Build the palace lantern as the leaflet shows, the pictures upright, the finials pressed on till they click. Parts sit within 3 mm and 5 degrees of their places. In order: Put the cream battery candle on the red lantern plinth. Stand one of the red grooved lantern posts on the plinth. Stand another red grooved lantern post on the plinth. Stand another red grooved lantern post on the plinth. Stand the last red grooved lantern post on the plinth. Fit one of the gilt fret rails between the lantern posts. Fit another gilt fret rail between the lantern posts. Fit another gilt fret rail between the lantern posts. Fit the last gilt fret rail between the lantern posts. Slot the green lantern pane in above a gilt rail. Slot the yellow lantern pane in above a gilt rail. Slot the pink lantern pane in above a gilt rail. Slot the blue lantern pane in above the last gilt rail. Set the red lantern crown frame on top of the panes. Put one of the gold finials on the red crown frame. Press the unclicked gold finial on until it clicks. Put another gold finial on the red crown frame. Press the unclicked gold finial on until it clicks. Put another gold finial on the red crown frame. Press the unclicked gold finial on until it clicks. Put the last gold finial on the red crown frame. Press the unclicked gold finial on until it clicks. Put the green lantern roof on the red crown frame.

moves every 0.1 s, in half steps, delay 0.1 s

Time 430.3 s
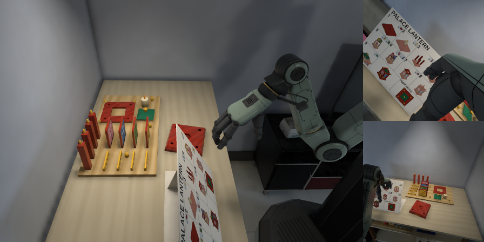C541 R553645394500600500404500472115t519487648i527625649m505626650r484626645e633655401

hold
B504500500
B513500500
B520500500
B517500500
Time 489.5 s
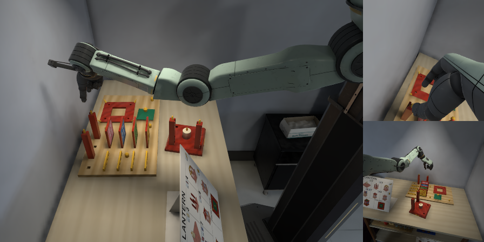C541 R414648455475597501503500600026t520525649i519588650m508552589r486549580e515604407

R500536500e500536500
R500536500e500536500
R500534500e500536500
R500534500e500536500
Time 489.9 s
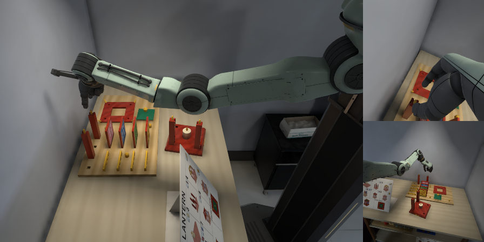C541 R414656455475597501503500600026t520525649i519588650m508552589r486549580e515613407

R500532500e500536500
R500524500e498532501
R500512500e498520501
hold
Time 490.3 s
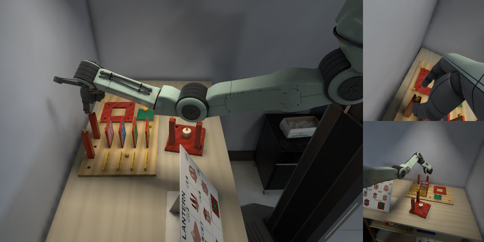C541 R414662455475597501503500600026t520525649i519588650m508552589r486549580e515619407

hold
R502502499
hold
hold
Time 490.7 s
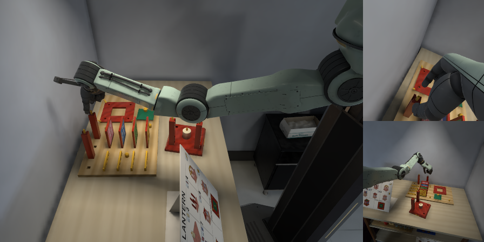C541 R414662455475597501503500600026t520525649i519588650m508552589r486549580e515619407

R501524502t500502500i500498500
R502548506500502500500t500505500i500496500
R502556506i500496500
R499550503t500504500i501496500
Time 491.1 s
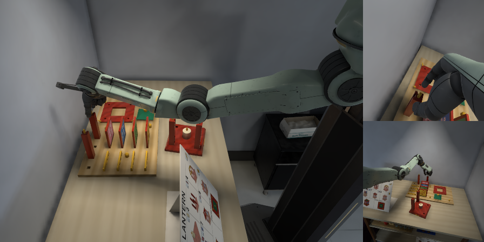C541 R415670456476597501504500600021t520529649i520585650m508552589r486549580e516620407

R499538498t500503500i501496500
R499524498t499503500i500496500
Rt500504500i500496500
R500502500t500504500i500496500
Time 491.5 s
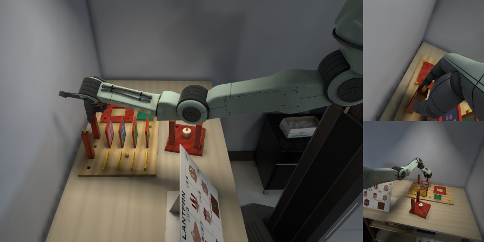C541 R414676456475597501504500600015t519532649i520580650m508552589r486549580e516620407

Rt500504500i500496500
Rt500504500i500496500
Rt500504500i501495500
Rt500501500i500498500
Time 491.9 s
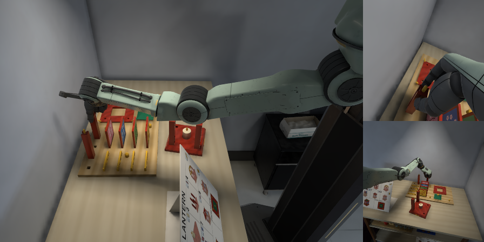C541 R414676456475597501504500600009t520537649i521576650m508552589r486549580e516621407

Rt500503499i500496499r500500499
R500502500t501508497i501492497m500500497r500500496
Rt501512496i502489496m500500496
Rm500500496r500500496
Rt501512497i502489497m500500496r500500497
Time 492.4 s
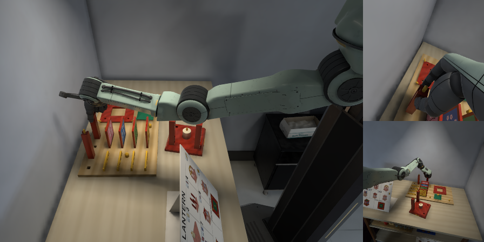C541 R414676456475597501504500600007t520538648i521575649m508552586r486549576e516621407

Rm500500496r500500497
Rm500500496r500501497
Ri501488497m500500496r500501497
Rm500500496r500501497
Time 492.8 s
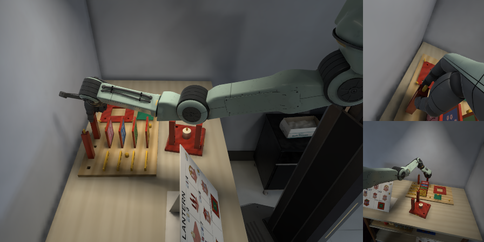C541 R414676456475597501504500600006t520538648i521575650m508553581r486549572e516621407

Rm500500497r500501497
Rt501512497m500501497
R500492500e500492500
R500478500r500501499e500478500
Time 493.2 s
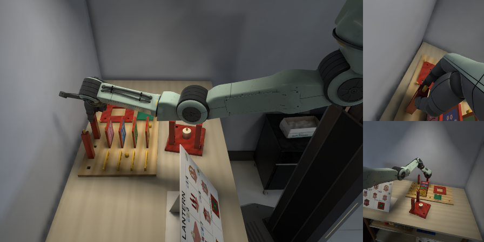C541 R414676456475597501504500600007t520538648i521575650m508553576r486551568e516620407

R500464500e500466500
R502454499e500462500
R502448499e500460500
R500454500e500458500
